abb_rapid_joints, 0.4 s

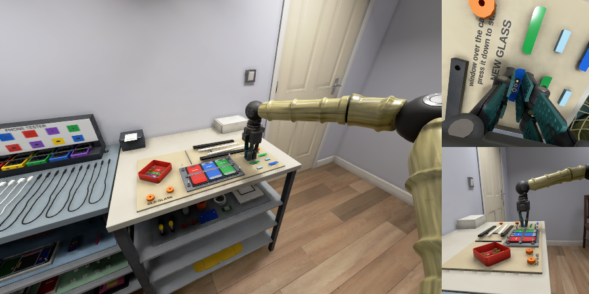R joints 119 35 59 89 -66 -78 -66, 823 -189 31, -1 0 -100, -93 -36 0, 13. Torso joints 401. Camera 141 -5 475, 87 -4 -50, -5 -100 0
MoveAbsJ [119.2,35.5,58.7,89.4,-65.6,-78.2,-66.1], vmax, fine, tool0;
g_MoveTo 13.3;
Set_torso [400.9];

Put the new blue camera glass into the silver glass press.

MoveAbsJ [120.9,34.5,60.8,88.4,-64.1,-81.3,-65.5], vmax, fine, tool0;
g_MoveTo 11.3;
